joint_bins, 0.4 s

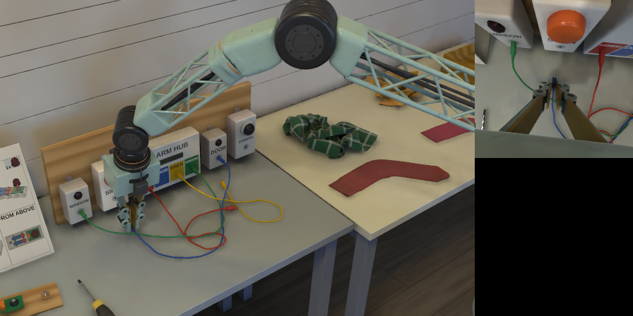R joints 46 65 66 -14 41 57, 716 -791 43, -1 -22 -98, -100 5 -1, 10. Torso joints 203. Camera 1257 413 1127, -50 -66 -56, -80 59 1

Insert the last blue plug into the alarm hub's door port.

135 110 144 130 127 116 0 128
